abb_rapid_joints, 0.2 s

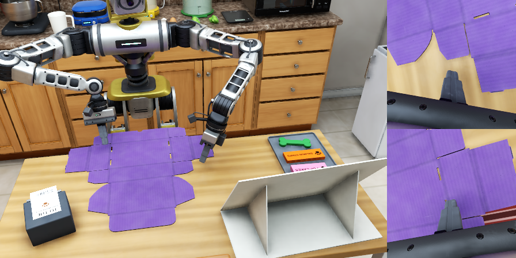R joints 97 43 -117 135 -124 70 -77, 357 -129 46, 35 6 -94, -3 -100 -7, 0. L joints 87 50 -102 87 -77 59 -86, 512 217 41, 11 -34 -93, -88 41 -25, 0. Torso joints 388. Base. Camera 1460 75 840, -81 10 -57, 13 99 -3
T_ROB_R: MoveAbsJ [97.0,43.0,-117.1,135.0,-124.4,69.7,-77.4], vmax, fine, tool0;
T_ROB_R: g_MoveTo 0.0;
T_ROB_L: MoveAbsJ [87.1,50.5,-102.0,86.8,-76.8,59.1,-85.7], vmax, fine, tool0;
T_ROB_L: g_MoveTo 0.0;
Set_torso [387.8];
Set_base [0.0,0.0,0.0];

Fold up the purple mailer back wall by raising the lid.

T_ROB_R: MoveAbsJ [95.2,33.4,-117.6,138.0,-132.4,73.6,-71.4], vmax, fine, tool0;
T_ROB_L: MoveAbsJ [83.3,50.9,-98.6,82.3,-69.2,56.9,-89.5], vmax, fine, tool0;
T_ROB_L: g_MoveTo 0.1;
Set_base [0.0,-0.1,0.0];
